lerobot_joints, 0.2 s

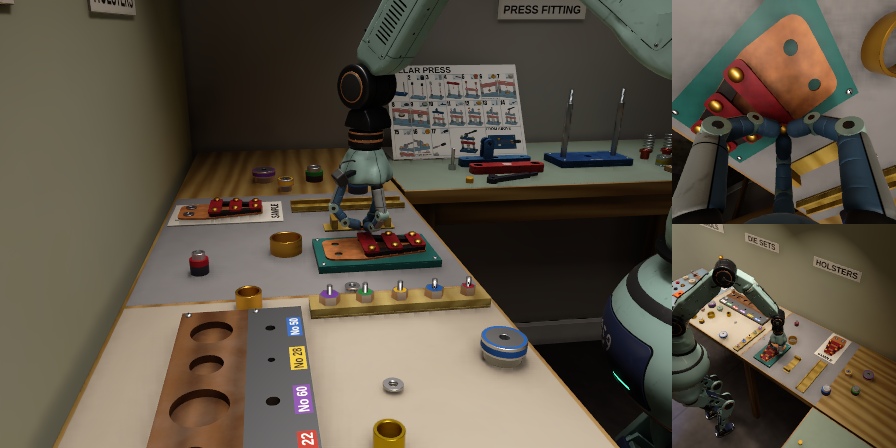R joints 33 36 101 8 36 14, 410 -275 37, 1 0 -100, 61 -79 0, 9, tips 0 -13 131, 11 6 131, -10 5 131. Torso joints 272. Base. Camera 336 659 379, 12 -93 -33, -99 -13 0
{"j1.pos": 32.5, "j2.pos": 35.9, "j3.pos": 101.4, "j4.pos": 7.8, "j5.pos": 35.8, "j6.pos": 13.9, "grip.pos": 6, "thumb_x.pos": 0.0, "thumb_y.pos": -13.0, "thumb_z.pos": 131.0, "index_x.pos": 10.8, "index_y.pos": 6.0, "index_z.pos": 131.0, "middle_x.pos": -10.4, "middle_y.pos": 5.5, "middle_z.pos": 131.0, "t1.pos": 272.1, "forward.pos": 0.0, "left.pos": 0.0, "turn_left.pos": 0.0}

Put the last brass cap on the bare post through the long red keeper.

{"j1.pos": 32.3, "j2.pos": 36.1, "j3.pos": 101.3, "j4.pos": 7.6, "j5.pos": 35.7, "j6.pos": 14.3, "grip.pos": 0, "thumb_x.pos": 0.0, "thumb_y.pos": -7.5, "thumb_z.pos": 127.6, "index_x.pos": 0.8, "index_y.pos": 2.0, "index_z.pos": 124.0, "middle_x.pos": -0.4, "middle_y.pos": 2.5, "middle_z.pos": 125.0, "t1.pos": 272.1, "forward.pos": 0.1, "left.pos": 0.0, "turn_left.pos": 0.0}
